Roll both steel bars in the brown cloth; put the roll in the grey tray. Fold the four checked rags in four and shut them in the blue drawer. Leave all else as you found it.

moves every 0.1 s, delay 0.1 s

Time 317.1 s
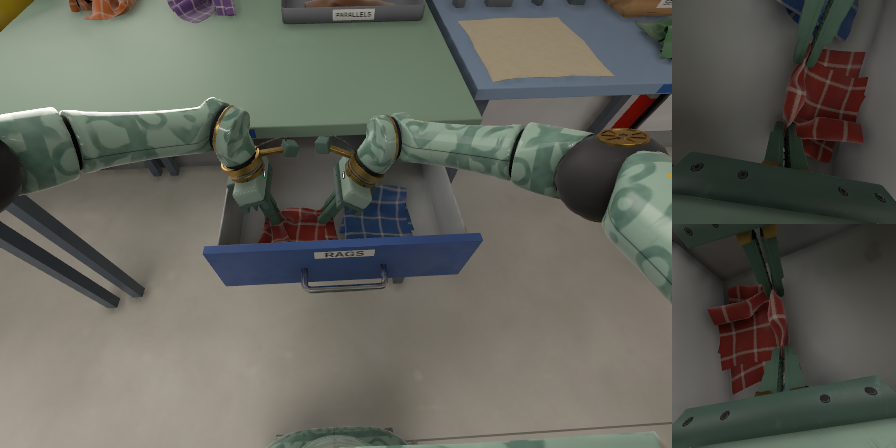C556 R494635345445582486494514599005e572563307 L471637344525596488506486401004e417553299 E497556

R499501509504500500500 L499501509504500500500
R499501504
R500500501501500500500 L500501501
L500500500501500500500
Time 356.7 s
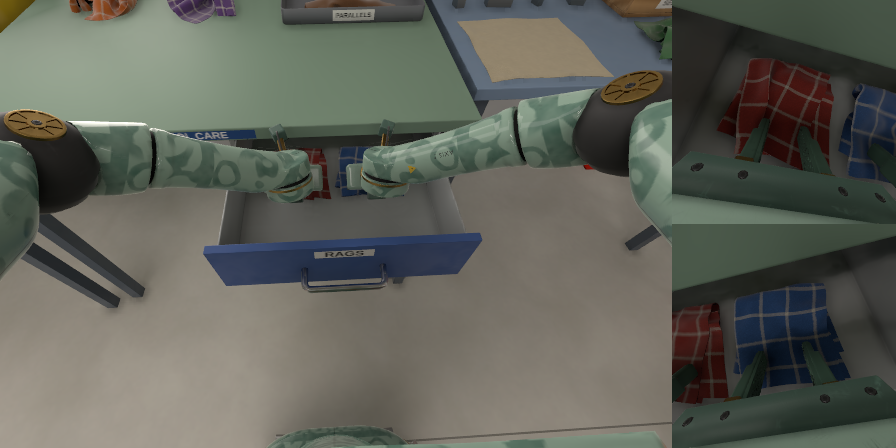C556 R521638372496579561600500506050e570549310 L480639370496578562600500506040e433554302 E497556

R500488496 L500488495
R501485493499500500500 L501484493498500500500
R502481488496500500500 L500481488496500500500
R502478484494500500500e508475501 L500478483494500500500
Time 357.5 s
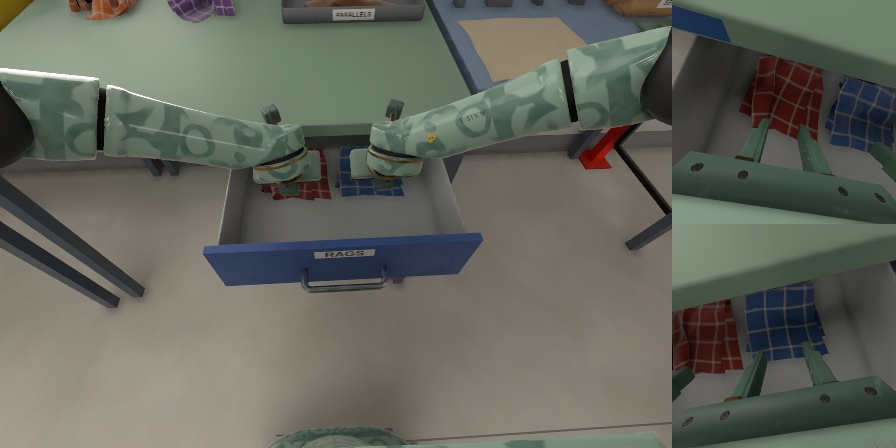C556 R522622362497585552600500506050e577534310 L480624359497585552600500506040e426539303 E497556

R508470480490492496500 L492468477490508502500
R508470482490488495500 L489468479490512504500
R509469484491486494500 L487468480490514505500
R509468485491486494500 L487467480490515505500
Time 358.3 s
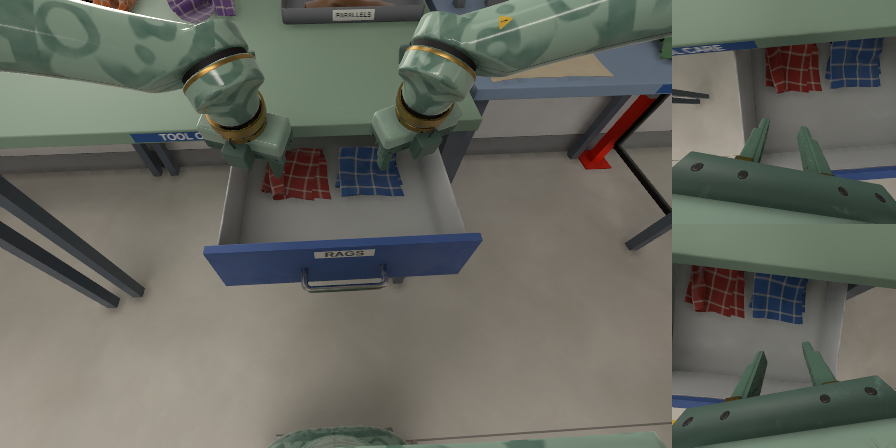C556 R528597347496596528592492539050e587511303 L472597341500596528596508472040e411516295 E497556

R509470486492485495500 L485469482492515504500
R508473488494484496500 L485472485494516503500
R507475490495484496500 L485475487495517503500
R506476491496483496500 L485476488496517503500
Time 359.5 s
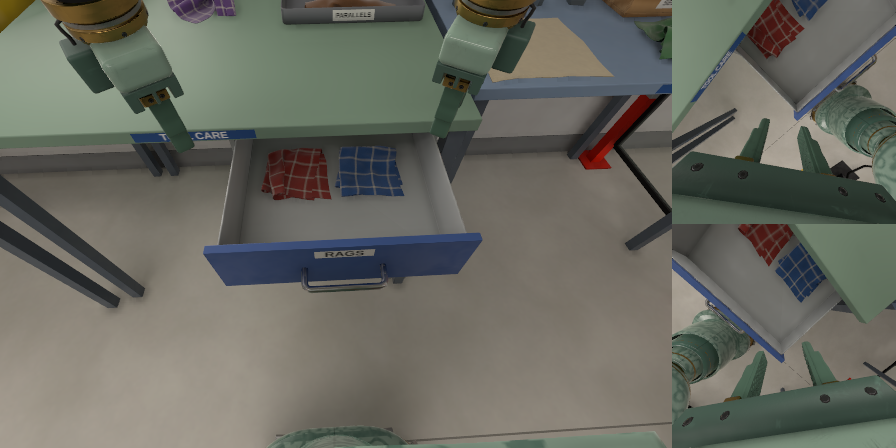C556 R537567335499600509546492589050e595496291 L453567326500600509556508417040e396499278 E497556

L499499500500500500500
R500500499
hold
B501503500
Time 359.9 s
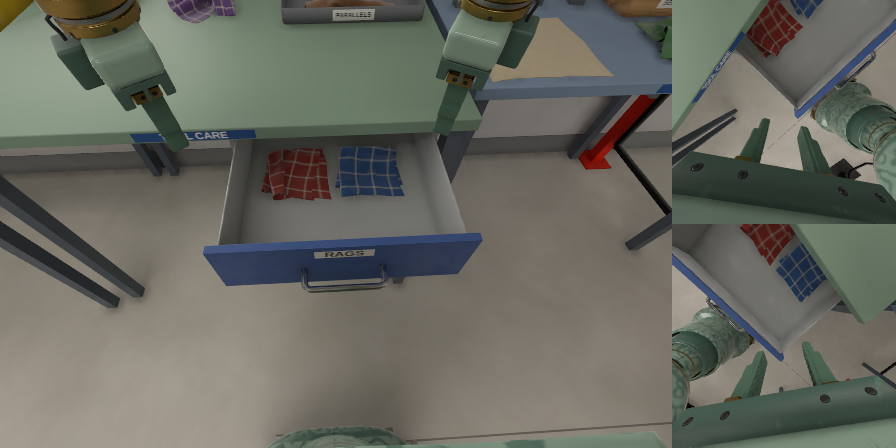C556 R537566335499600509545493589050e595495291 L453566326500600509555507417040e396499278 E497556

B503508500
B506513500
B509519500
B511525500
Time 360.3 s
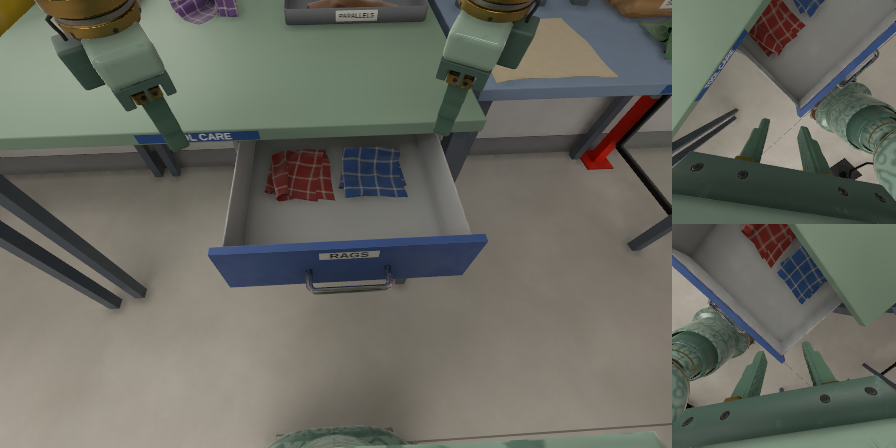C556 R537566335499600509545492589050e595495291 L453566326499600509555508417040e396499278 E497556

B513529500
B516534500
B518539500
B519542500
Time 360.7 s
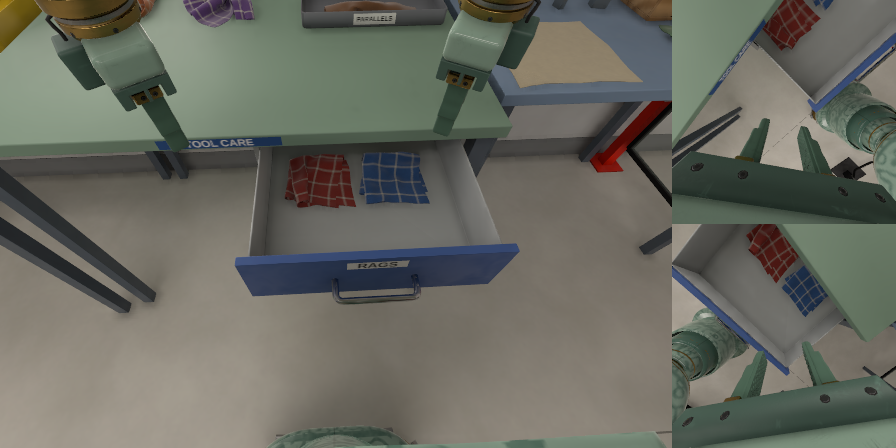C556 R537566335499600509545492589050e595495291 L453566326499600509555508417040e396499278 E497556

B521545500
B522548500
B523551500
B524552500
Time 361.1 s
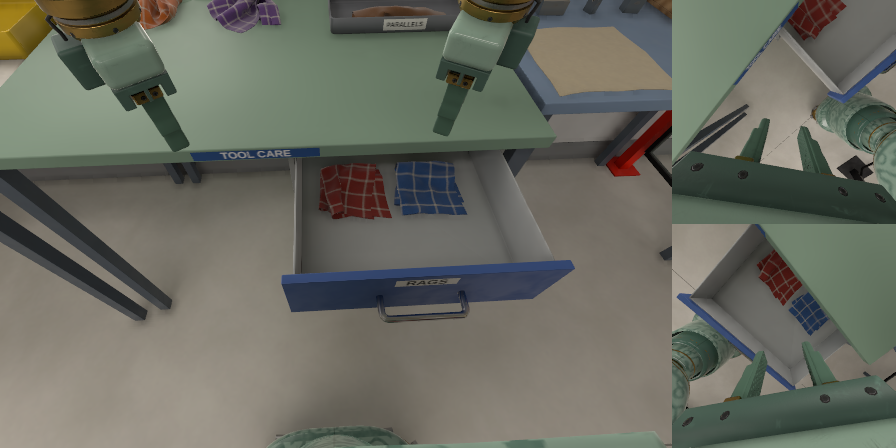C556 R537566335499600509545492589050e595495291 L453566326499600509555508417040e396499278 E497556

B525553500
R500500500500499500500 B525554500
B524553500
B524552500
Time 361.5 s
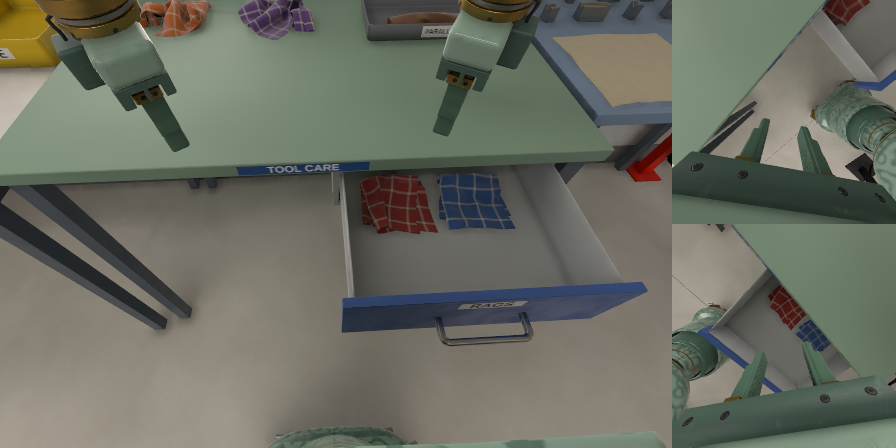C556 R537566335499600509545493589050e595495291 L453566326500600509555507417040e396499278 E497556

B523550500
L501499499 B522548500
B521545500
B519542500
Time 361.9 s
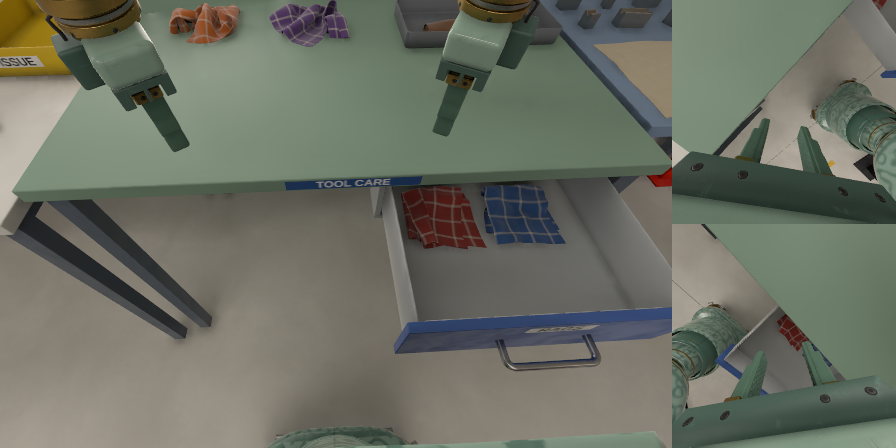C556 R537566335499600509544493589050e595495291 L453566326500600509555507417040e396499277 E497556

R501499499 B517538500
B516534500
B514529500
B511524500
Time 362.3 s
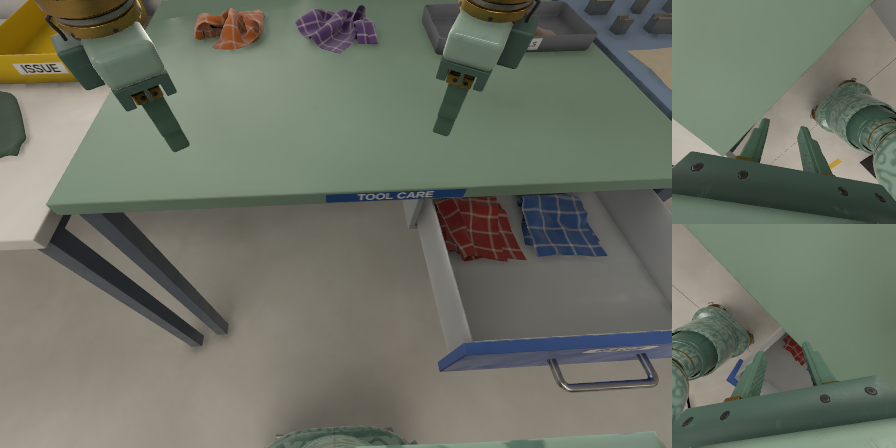C556 R537566335499600509544492589050e596495291 L453566326500600509555507417040e396499278 E497556

B508519500
B506513500
B504507500
hold
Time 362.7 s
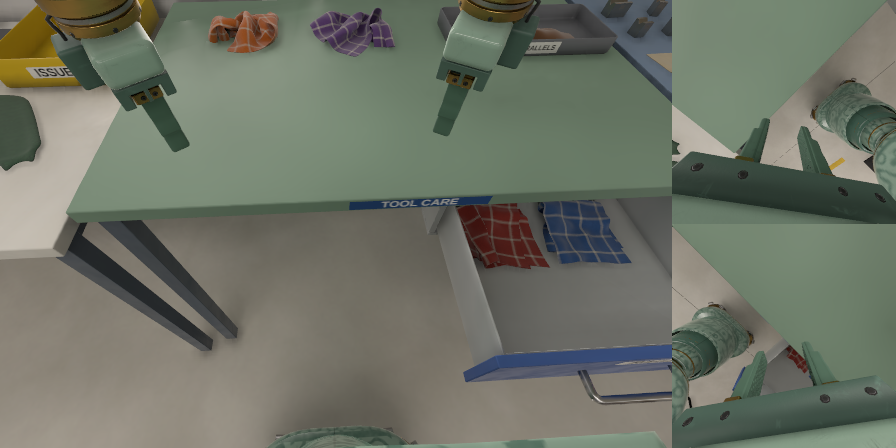C556 R537566335499600509544492589050e596495291 L453566326500600509555507417040e396499278 E497556

B501500500
B503500500
B506500500
B508500500
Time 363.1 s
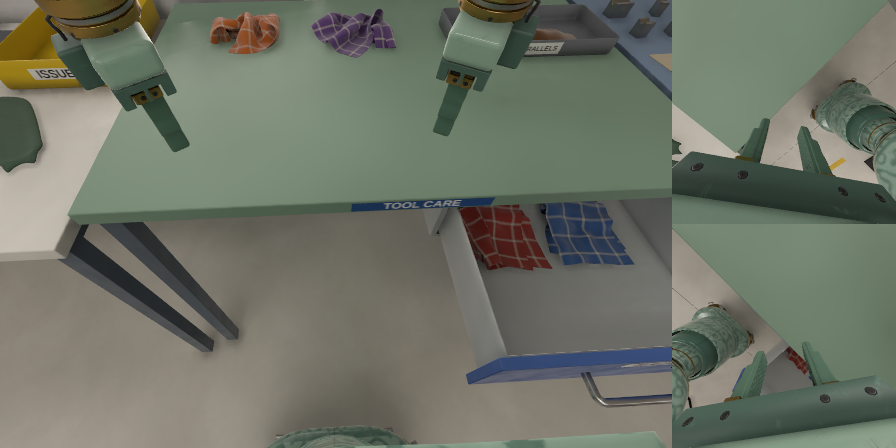C556 R537566335499600509544492589050e595495291 L453566326500600509555508417040e396499278 E497556

B510501500
B512501500
B514501500
B515501500
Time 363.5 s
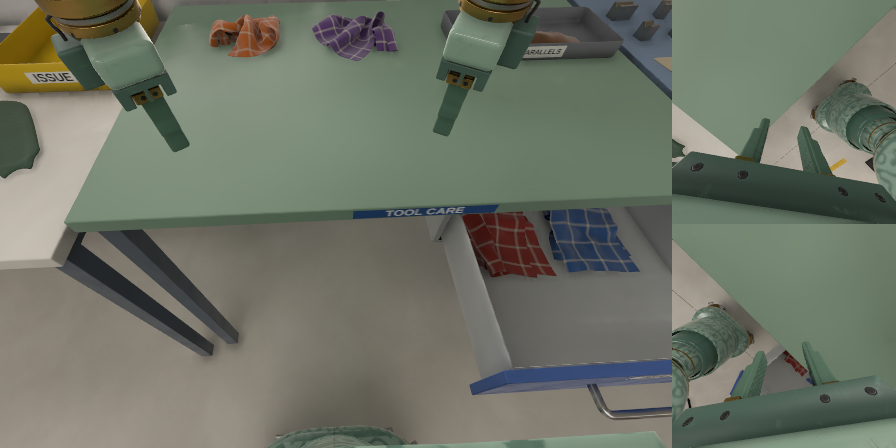C556 R537566335499600509544492589050e595495291 L453566326500600509555508417040e396499278 E497556

B517501500
B519501500
B520501500
B521501500
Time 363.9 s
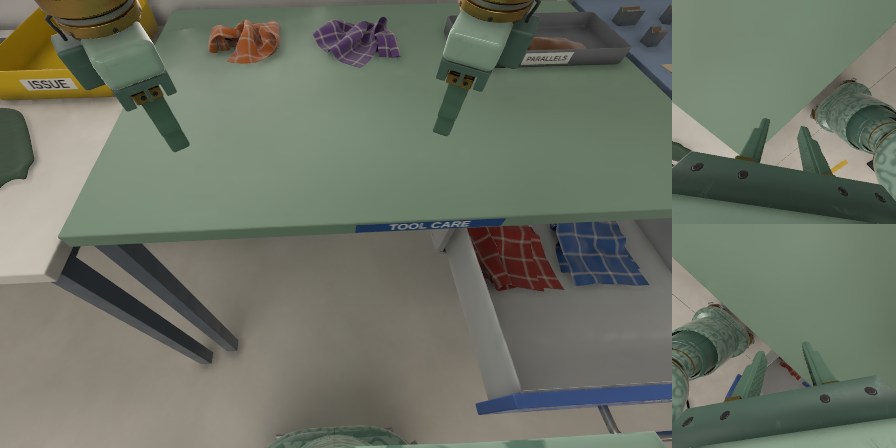C556 R537566335499600509544492589050e595495291 L453566326500600509555508417040e396499278 E497556

B522501500
B523502500
B524502500
B525501500
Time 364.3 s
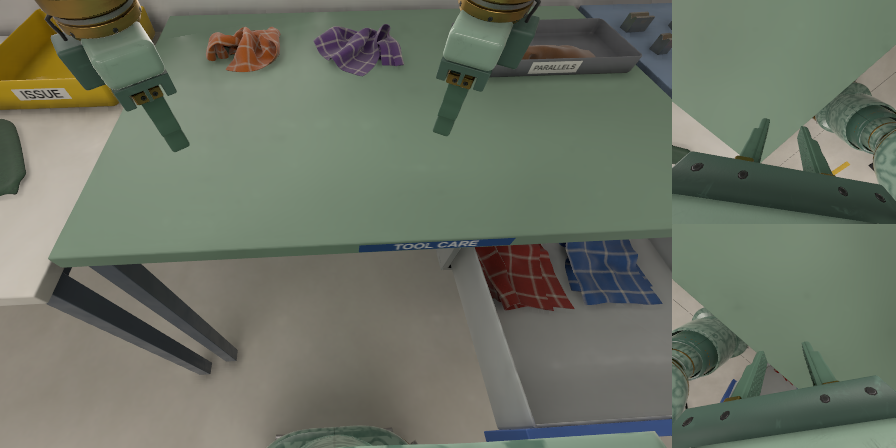C556 R537566335499600509544492589050e595495291 L453566326500600509555508417040e396499278 E497556

B525501501
B525502501
B525502500
B525502500
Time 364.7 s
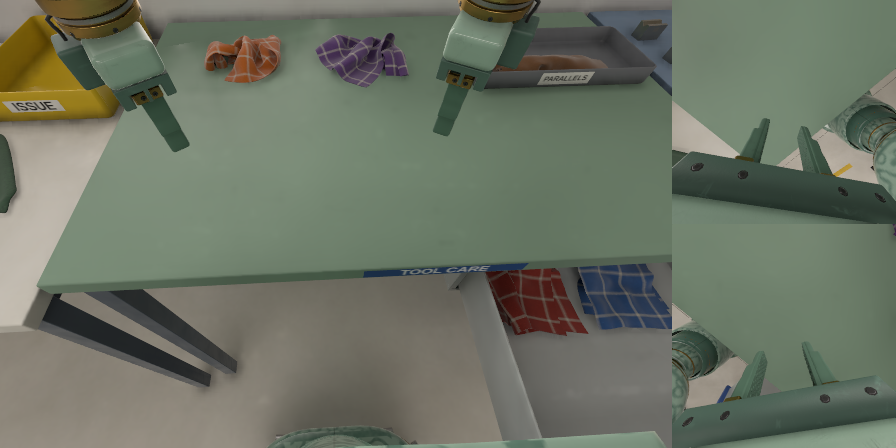C556 R537566335499600509544493589050e595495291 L453566326500600509555507417040e396499278 E497556

B524502500
B524501500
B523501500
B523502500
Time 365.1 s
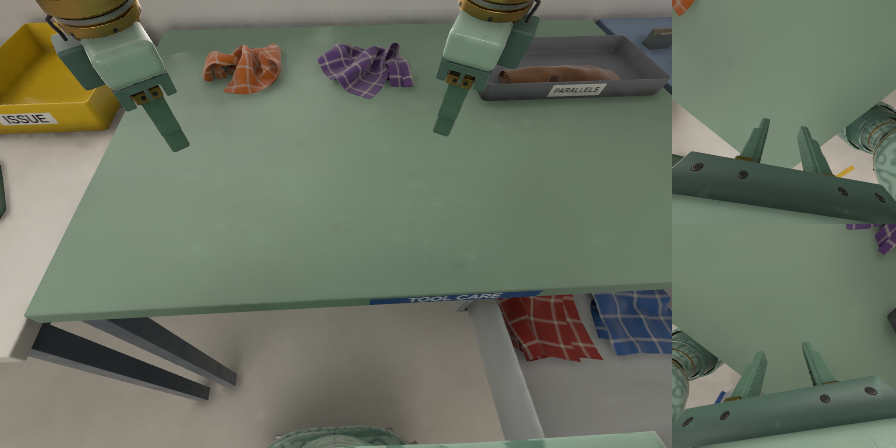C556 R537566335499600509544492589050e595495291 L453566326500600509555507417040e396499278 E497556

B522502500
B520501500
B518501500
B517501500
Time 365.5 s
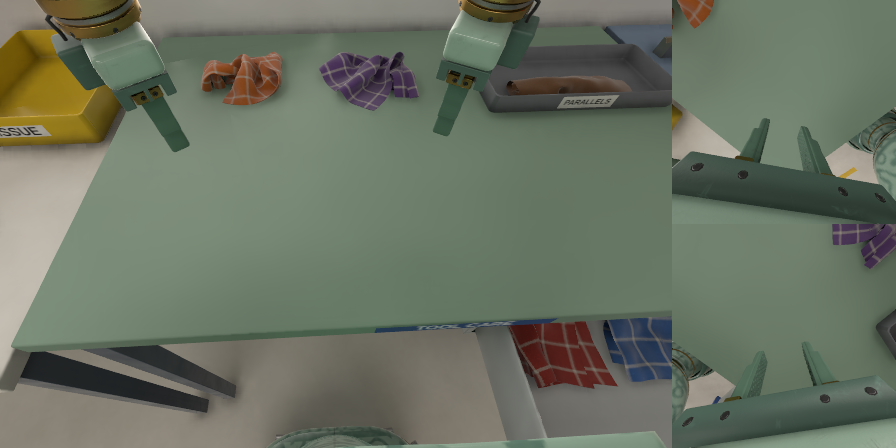C556 R537566335499600509544493589050e596495290 L453566326500600509555507417040e396499277 E497556

B516501501
B514501501
B512501500
B510501500
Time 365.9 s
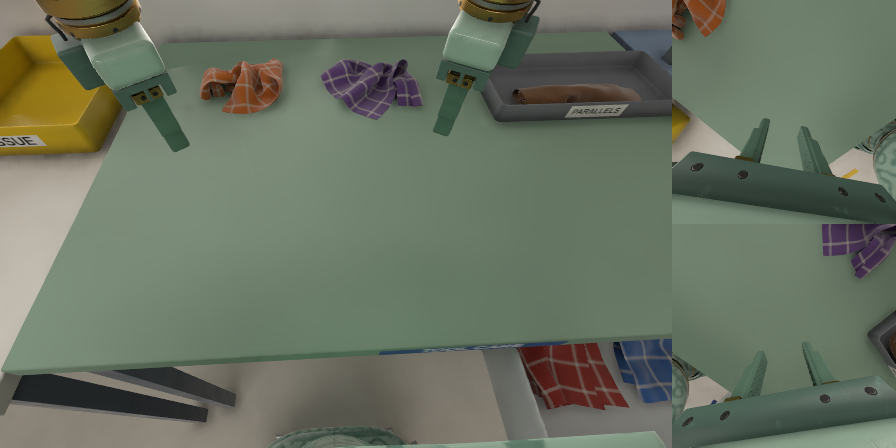C556 R537566335499600509544493589050e596495290 L453566326500600509555507417040e396499277 E497556

B508500500
B506500500
B504500500
hold
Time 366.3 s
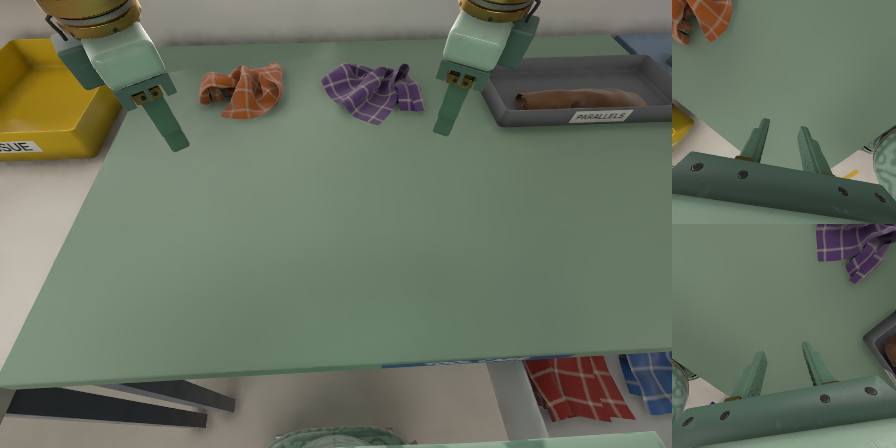C556 R537566335499600509544493589050e595495291 L453566326500600509555507417040e396499277 E497556

hold
hold
E501494
E504474
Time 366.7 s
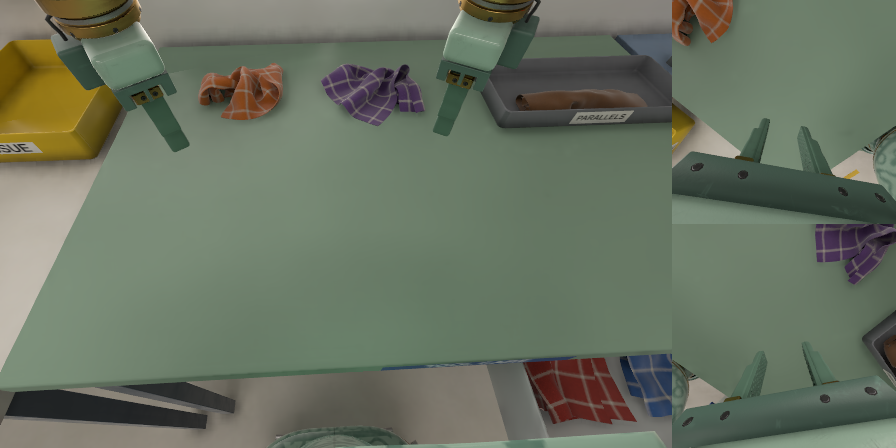C556 R537566335499600509544492589050e595495291 L453566326500600509555507417040e396499278 E497556

E508446
E511426
E511427
E508449
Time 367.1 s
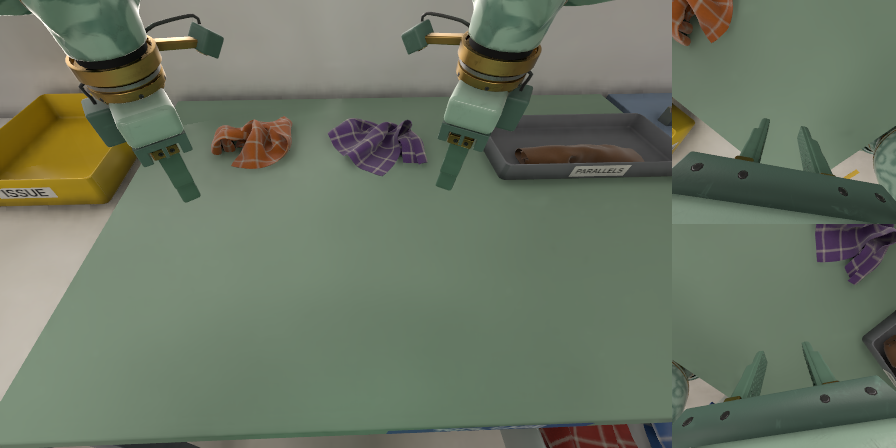C546 R540569332499600509547492588050e597499286 L455569325500600509553507416040e397502278 E498546

hold
hold
hold
hold
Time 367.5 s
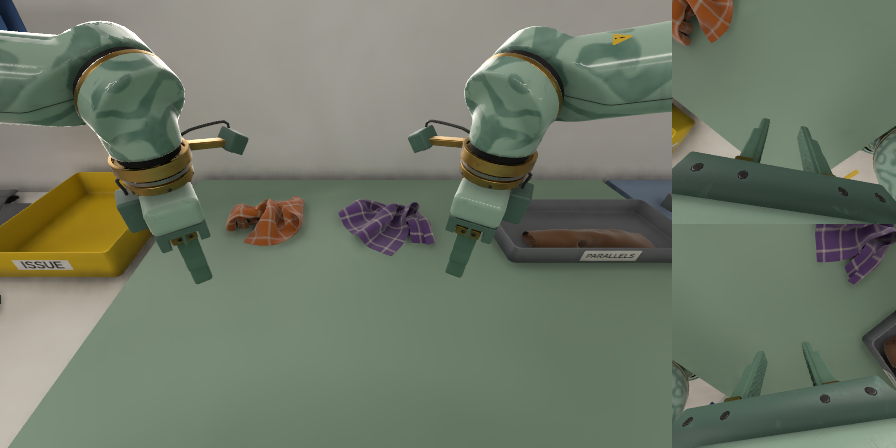C536 R543573329499600509549492587050e598502282 L458573325500600509551507414040e399506280 E500536

hold
hold
R498501505501504501486
R495503511502508502500
R493504517504512502500
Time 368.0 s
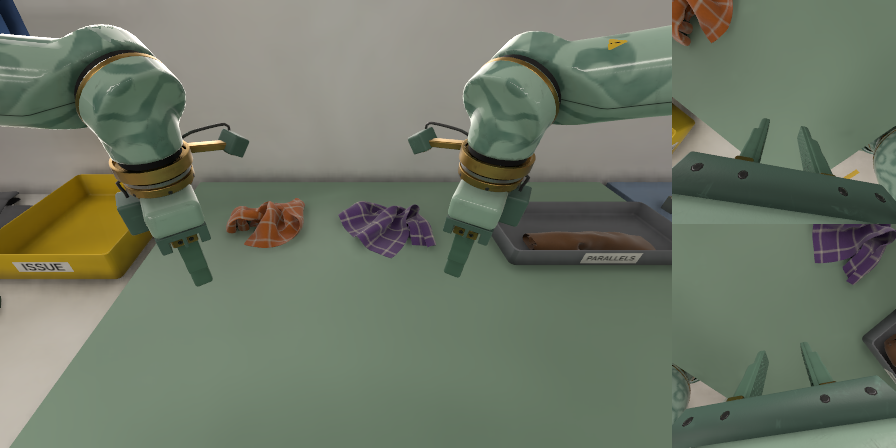C536 R542573331499600510553492585035e598503282 L458573325500600509551508414040e399506280 E500536

R492505520504515502500
R491506522505517503500
R491506523505517504500
R491506523505517504500
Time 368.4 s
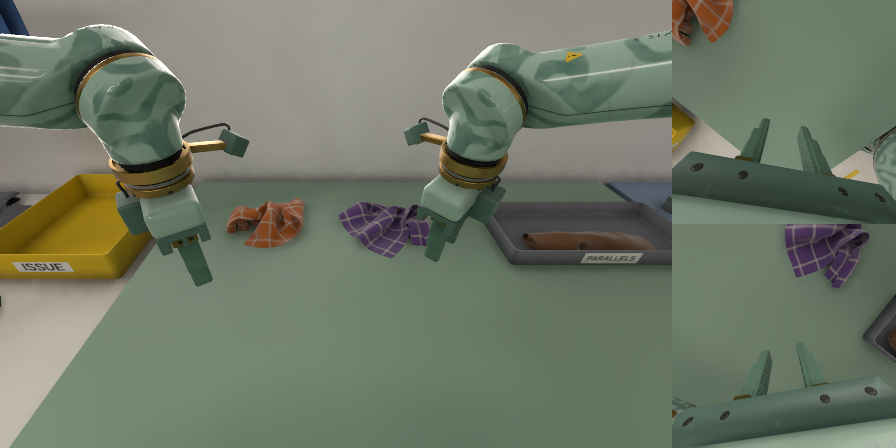C536 R539576339498599516571490570036e594505286 L458573325500600509551508414040e399506280 E500536

R492506522505517503500
R492507522506516503500
R492509523506516503500
R491514527505514504500
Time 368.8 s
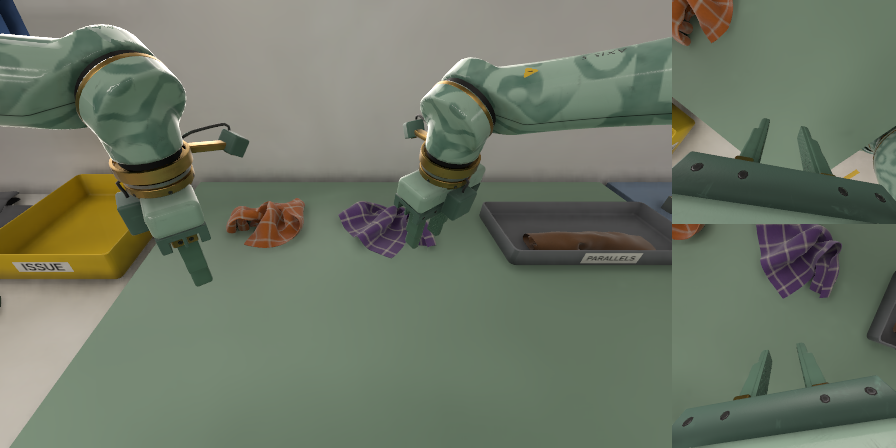C536 R535579349499597523586490550036e589508290 L458573325500600509551508414040e399506280 E500536

R490519530505511504500
R490521532506510504500
R491522531506511504500
R491522531506511504500
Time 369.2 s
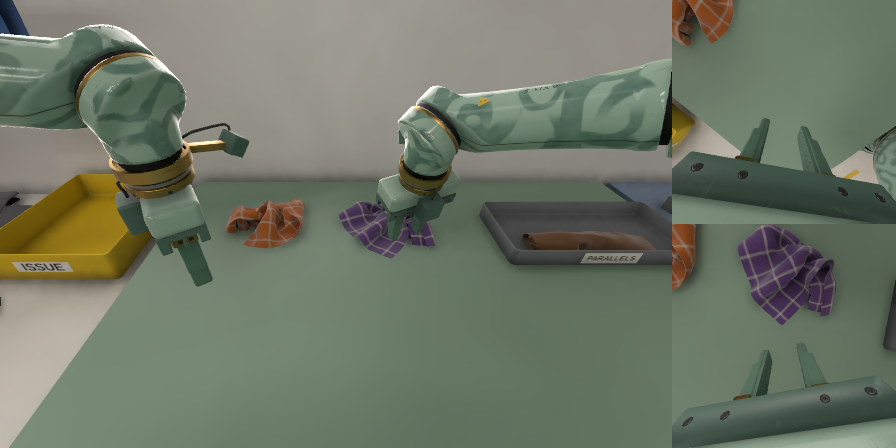C536 R531587363498596530594492533036e582515296 L458573325500600509551508414040e399506280 E500536

R491521530506510503500
R493517524505507502500
R495512516504505502500
R498505508
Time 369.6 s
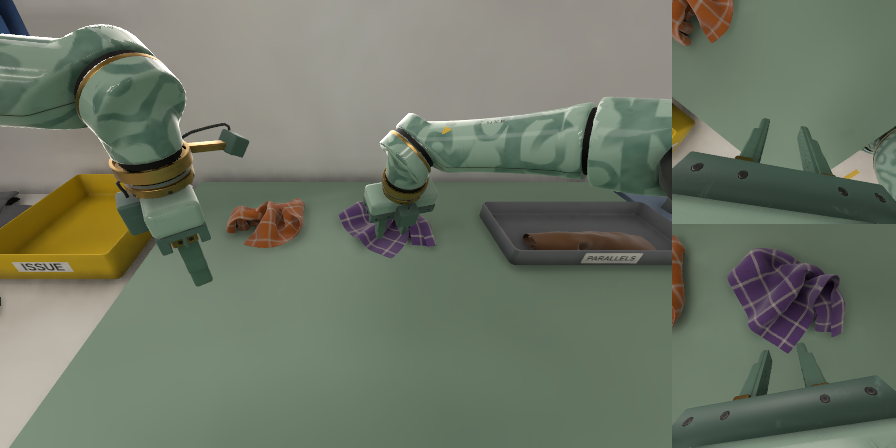C536 R528596374499593536598494519036e574525301 L458573325500600509551507414040e399506279 E500536

hold
R500499500501500500500
hold
hold
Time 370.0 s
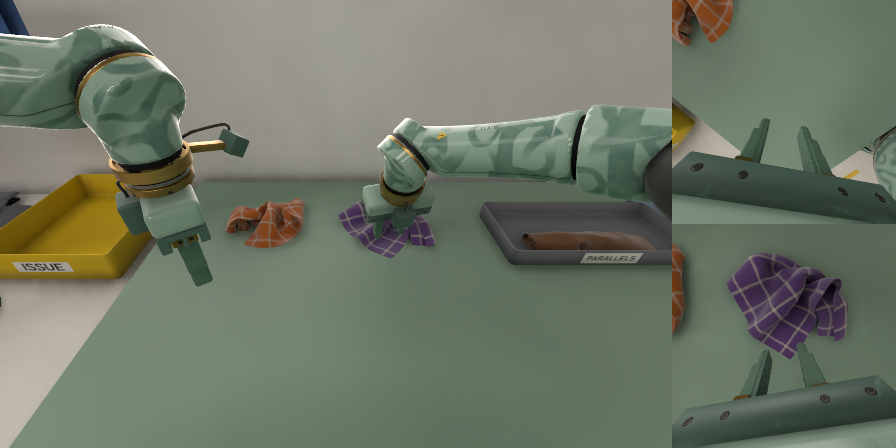C536 R528597376498593537598495517036e572526302 L458573325500600509551507414040e399506280 E500536

hold
hold
hold
R500498500
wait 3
R500503501500500501500
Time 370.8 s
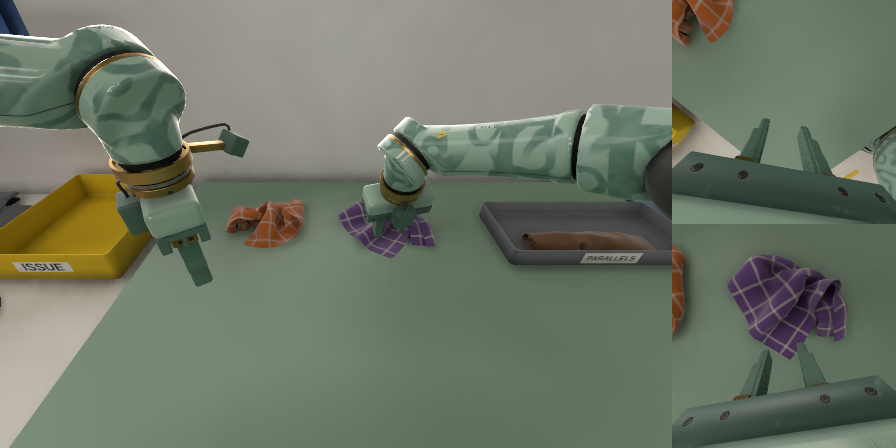C536 R528596376498593537598495518036e572526302 L458573325500600509551507414040e399506280 E500536

R501508503
R501513505500500502500
R501515506500500502500
R501515507500500502500
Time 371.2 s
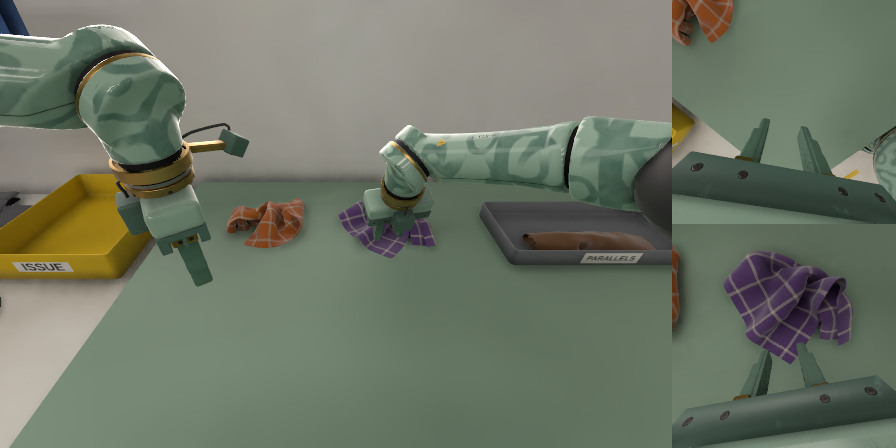C536 R528600378496593537598497518036e572529302 L458573325500600509551507414040e399506280 E500536

R501515506500500502500
R501514505500500502500
R500510503500500502500
R500507501
